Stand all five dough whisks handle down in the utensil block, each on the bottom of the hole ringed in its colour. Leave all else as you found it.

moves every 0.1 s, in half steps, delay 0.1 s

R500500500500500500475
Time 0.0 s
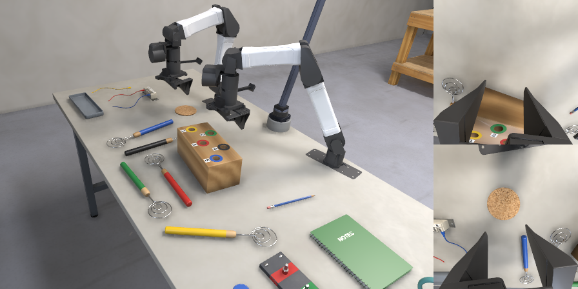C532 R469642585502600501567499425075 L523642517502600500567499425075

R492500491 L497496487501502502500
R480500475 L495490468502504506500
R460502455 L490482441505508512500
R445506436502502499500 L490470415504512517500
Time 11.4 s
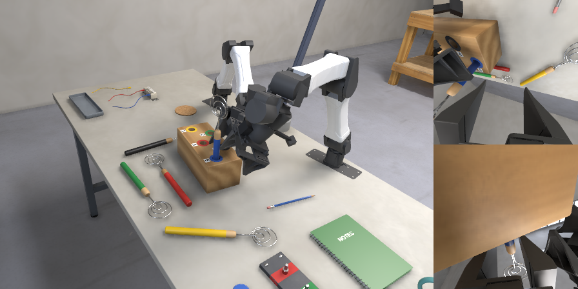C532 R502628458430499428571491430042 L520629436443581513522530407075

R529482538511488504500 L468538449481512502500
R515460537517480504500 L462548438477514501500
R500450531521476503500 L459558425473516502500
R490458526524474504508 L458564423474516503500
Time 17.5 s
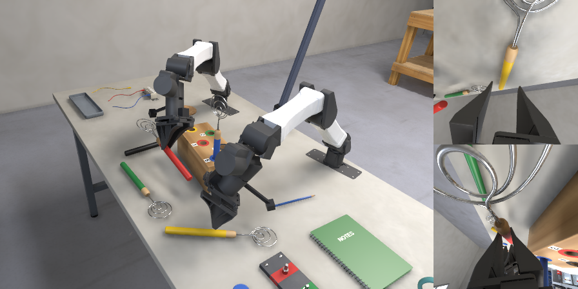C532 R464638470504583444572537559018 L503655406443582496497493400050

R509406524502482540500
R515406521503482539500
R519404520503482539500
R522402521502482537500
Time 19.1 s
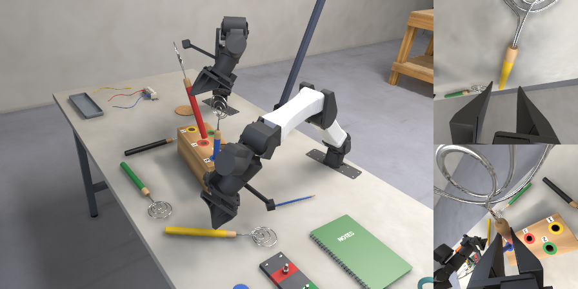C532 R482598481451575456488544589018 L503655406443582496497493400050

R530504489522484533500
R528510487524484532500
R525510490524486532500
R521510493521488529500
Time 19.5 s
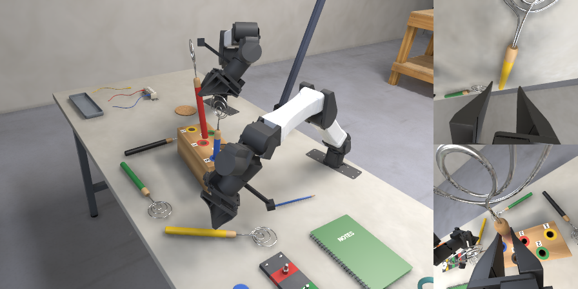C532 R487597479442571459473531591018 L503655406443582496497493400050

R520506499520490525500
R516502507517492520500
R511490514511494517500
R505488519507496512500
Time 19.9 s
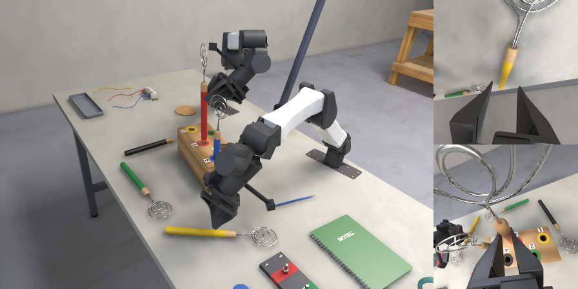C532 R491600479435567464463513592018 L503655406443582496497493400050

R501480520
R498474517497498505500
hold
hold
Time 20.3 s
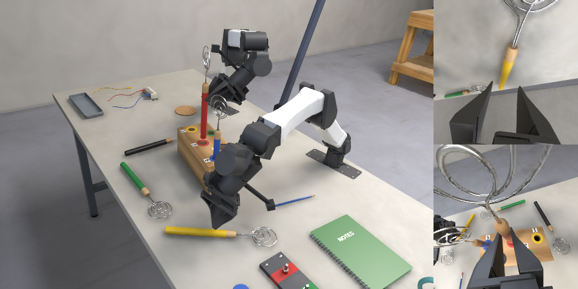C532 R491601482433566467460506591018 L503655406443582496497493400050

hold
hold
R501482504
R501484504
R499486506
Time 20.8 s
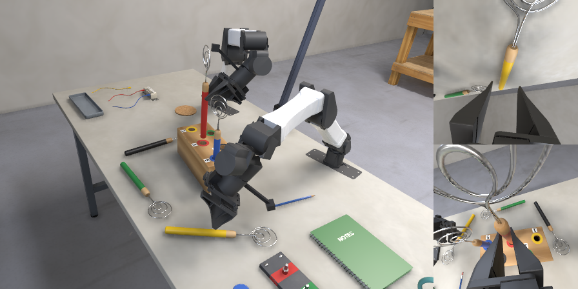C532 R492601482433566466460506591018 L503655406443582496497493400050

R498488504
R499490506493500504500
R501492504
R498494504
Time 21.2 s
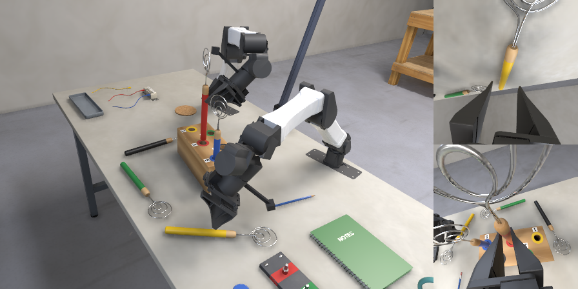C532 R492603482433566466460506591018 L503655406443582496497493400050

R497496503
R497498503
R498500501
R498502501
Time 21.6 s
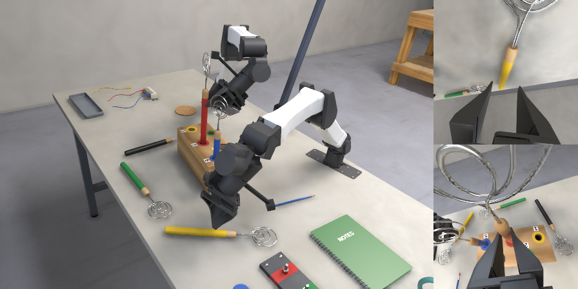C532 R491606482433566466460506591018 L503655406443582496497493400050

R500504503495502504500
R500502503
R497498503
R498494504
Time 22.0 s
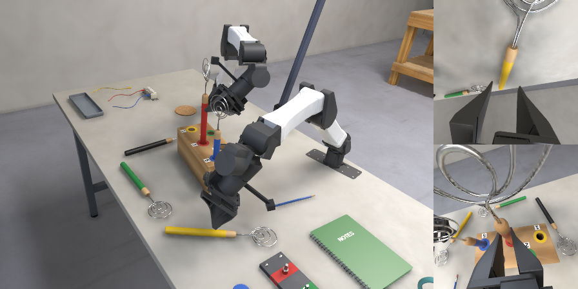C532 R491611482433566466460507591018 L503655406443582496497493400050

hold
hold
hold
R495498504494500502500
R494518502494500499500
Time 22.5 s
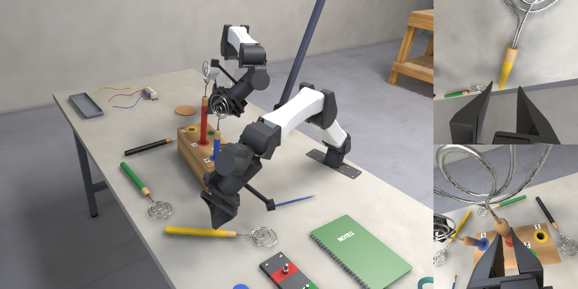C532 R492612482433566466460506591018 L503655406443582496497493400050

R497530503
R496530501
R496530501
R496528501496502498500
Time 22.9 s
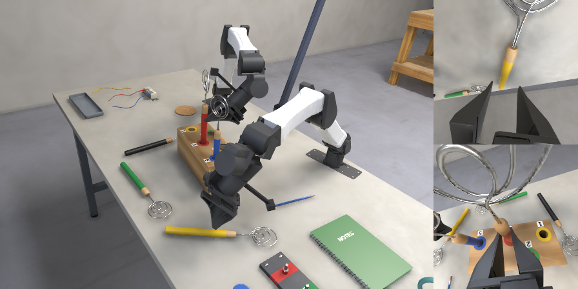C532 R491620482433566466460507591018 L503655406443582496497493400050

R496522501
R497520500497502500500
R497522500498500501500
R496522501
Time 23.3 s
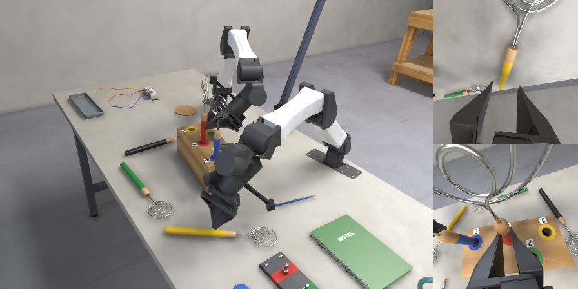C532 R491626482433566466460507592018 L503655406443582496497493400050

R497520500
R497514500500502500500
hold
hold
R497514500503500500523
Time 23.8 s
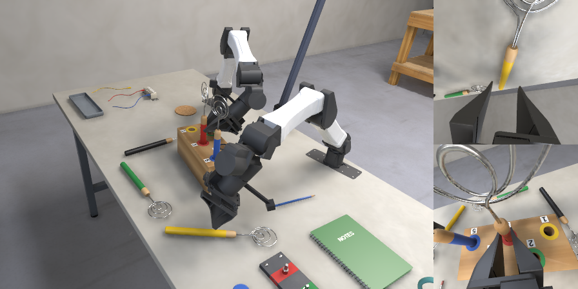C532 R491629482433565465461508592018 L503655406443582496497493400050

hold
hold
hold
hold
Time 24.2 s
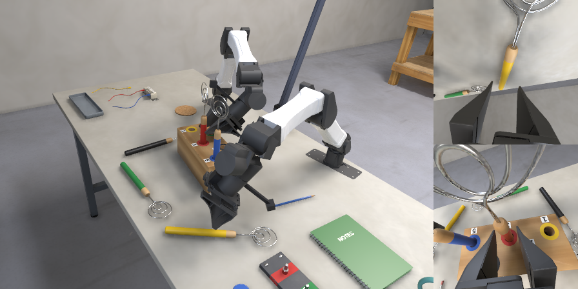C532 R491629482433565465460508591041 L503655406443582496497493400050

hold
R512504508502500499500 L503526497502500499500
R527496514500500500500 L506540501503498497500
R538486521 L507550502505498496500
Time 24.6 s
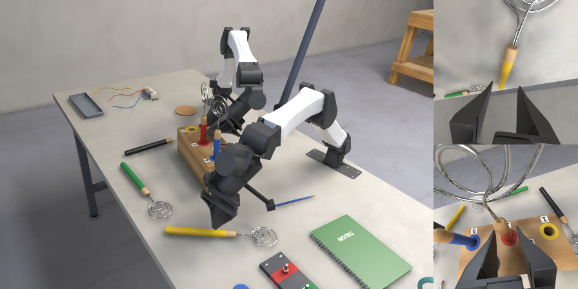C532 R491629482433565465460508591041 L503655406443582496497493400050

R545478523497500500500 L506548501505498496490
R545470523494500499500 L503544497
R538466518 L504544499
R524470514 L506544501
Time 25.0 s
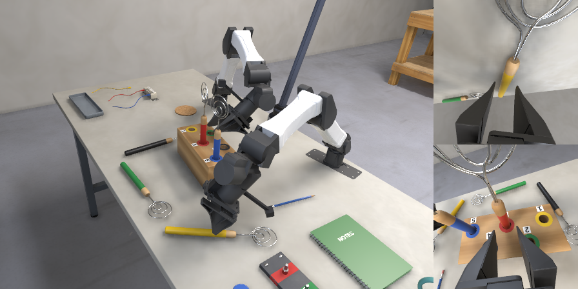C532 R499629486433566466460507592041 L503662406443582497498494400040

L506544501
R504478502 L504538499
L504530499
L506528501
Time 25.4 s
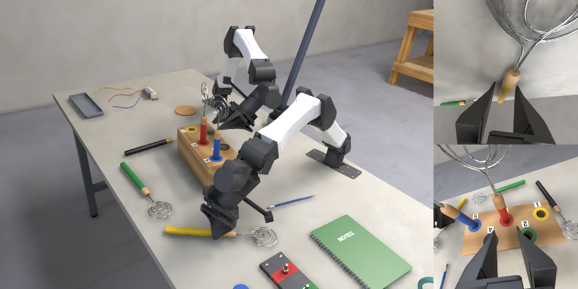C532 R502627488433566466460508591041 L503666406443582497498494400040

L506528501503498497500
L506530501503498497460
hold
L506528495
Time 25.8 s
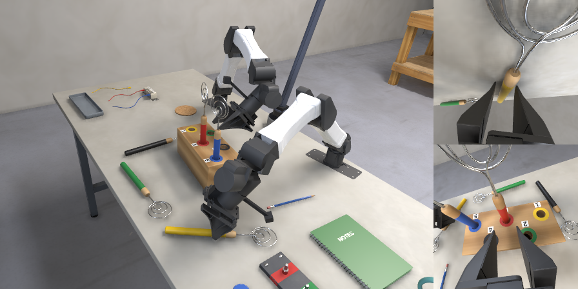C532 R502627488433566466460508591041 L503666406443582498498496400027

hold
L506526492
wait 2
R485476520492508499509 L505502493
R469470538489516496500 L501476494496500498500
R450464556487522490500 L489442493488504502500
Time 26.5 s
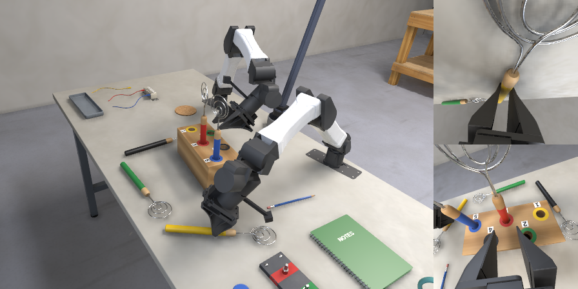C532 R501627488433566466462509592048 L503666407443582498498496400019

R431462564484528487500 L475408492479510507500
R421460565483532486500 L459378495470516511500
R421458562481532487500 L450358502463520515500
R422456556479532487500 L449350511459522516500
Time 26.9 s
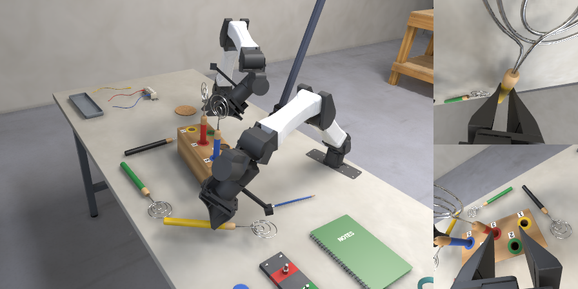C532 R490620499432568470479521596050 L501656406443582495493489401019

R421454555477530485500 L453352515459522516500
R420452550477530485500 L457358523457522514500
R418452549476530486500 L460366530459520513500
R419450543474530488500 L464370538460520512500
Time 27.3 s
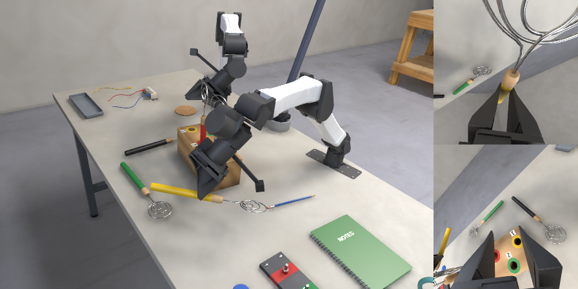C532 R476613507433569474498534594050 L493637409437576486482468407019

R418448542473530489500 L467370542460520512500
R418446542470530489500 L471370550459520510500
R419446546470530489500 L475370557458520509500
R418446549468530490500 L478374565458520509500
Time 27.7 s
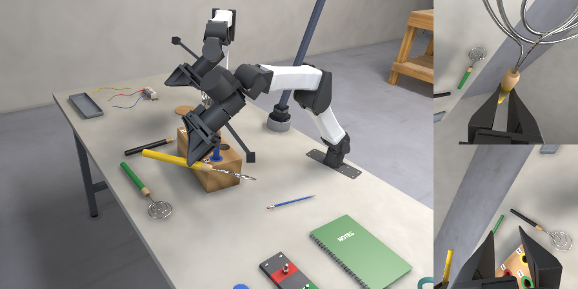C532 R458604516433571477523548584050 L485616418431568477470444423019

R418448549470528491500 L483380568459518507500
R420450550471528493500 L487388573458518506500
R426452548471526493500 L488398577458518503500
R435458543475524495500 L492406584459518500500
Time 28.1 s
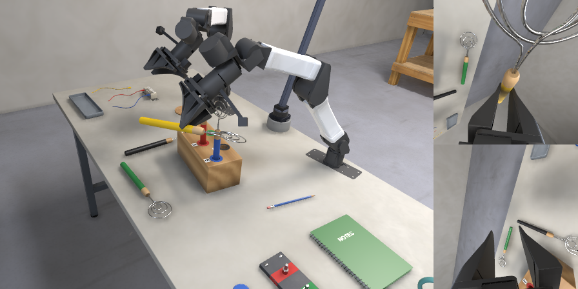C532 R442596524433571477541561568050 L480598430426561470462427444019

R444470539478520495500 L494416590461518496500
R453482531483516496500 L499428594461518493500
R462490523488512495500 L501436592461516493500
R475494513492508496500 L501452587463514489500
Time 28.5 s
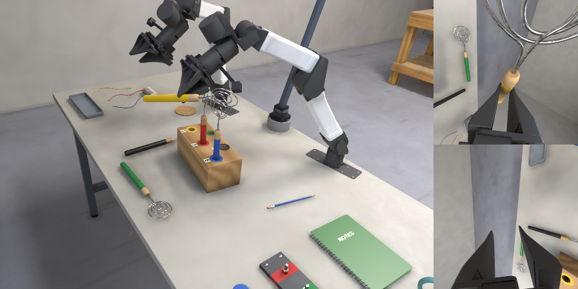C532 R431589532432569476551569552050 L478587448425557465452418469019

L503466583463514486500
L502474578465514485500
L503488576465514480500
L503496570467514478500
